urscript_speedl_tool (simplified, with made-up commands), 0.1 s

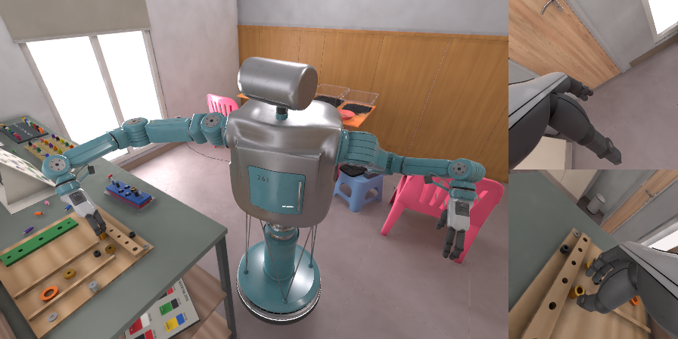R -529 611 584, 0 100 -1, 73 -1 -68, 34, tips 15 22 125, 24 71 126, 6 72 126. L 579 627 527, 0 100 0, 33 0 94, 96, tips 15 12 123, 21 -106 124, 4 -106 125. Base. Camera 676, -1 56 83, 100 1 0

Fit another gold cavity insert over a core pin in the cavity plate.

right: speedl(in_tool([0.007, -0.007, 0.051, 0.00, 0.00, 0.00]), a=5)
right: rq_move(164)
right: set_thumb([0.000, 0.000, 0.000])
right: set_index([0.000, 0.000, 0.000])
right: set_middle([0.000, 0.000, 0.000])
left: speedl(in_tool([0.000, 0.000, 0.000, 0.00, 0.00, 0.00]), a=5)
left: rq_move(0)
left: set_thumb([0.000, 0.000, 0.000])
left: set_index([0.000, 0.000, 0.000])
left: set_middle([0.000, 0.000, 0.000])
set_base([0.000, 0.000, 0.00])
